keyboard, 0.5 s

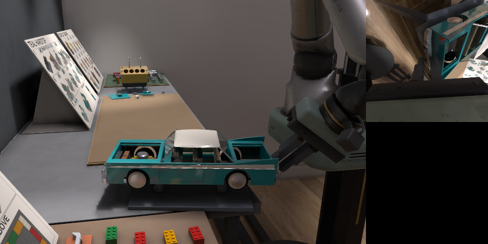R 181 254 569, -55 76 35, -81 -59 2, 12. Base. Camera 323, 0 30 95, 100 0 0

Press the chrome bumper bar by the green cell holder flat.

> d2 r8 x1
